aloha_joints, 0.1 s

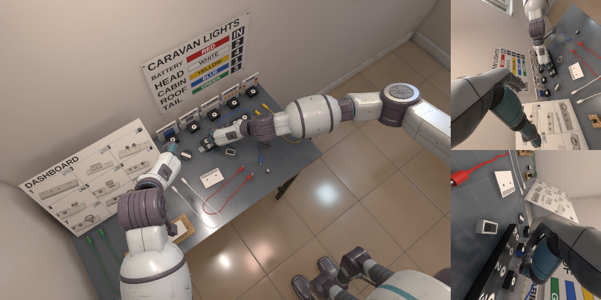R joints 91 15 -90 81 27 -32 -11, 852 200 870, 76 -3 -64, 3 100 0, 0, tips 26 43 133, 27 68 136, 9 56 79. L joints 49 68 -7 108 81 -66 -56, 710 485 1123, 52 25 -82, -43 90 0, 119, tips 21 14 152, 30 -130 154, 6 -130 154. Torso joints 482. Base. Camera 366 461 1911, 34 -22 -92, -53 -85 0
[0.848, 1.191, -0.121, 1.883, 1.415, -1.147, -0.970, 1.00, 0.021, 0.014, 0.152, 0.030, -0.130, 0.154, 0.006, -0.130, 0.154, 1.587, 0.259, -1.579, 1.413, 0.464, -0.562, -0.190, 0.00, 0.026, 0.043, 0.133, 0.027, 0.068, 0.136, 0.009, 0.056, 0.079, 0.482, 0.000, 0.000, 0.000]

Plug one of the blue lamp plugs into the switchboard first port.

[0.847, 1.191, -0.121, 1.882, 1.416, -1.146, -0.971, 1.00, 0.021, 0.013, 0.152, 0.030, -0.130, 0.154, 0.006, -0.130, 0.154, 1.586, 0.246, -1.587, 1.418, 0.414, -0.605, -0.196, 0.00, 0.027, 0.052, 0.129, 0.029, 0.060, 0.132, 0.009, 0.056, 0.080, 0.482, 0.000, 0.000, 0.000]
